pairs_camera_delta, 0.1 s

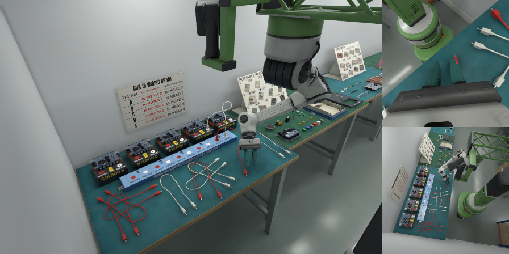R 299 183 1111, 5 99 -14, -100 6 2, 26. Base. Camera 812, -5 -84 -53

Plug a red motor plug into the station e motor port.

position x=-21 y=+16 z=+1 rotation rx=-1.1 ry=-0.2 rz=+0.0 | base forward=+0 left=+0 turn_left=+0.0
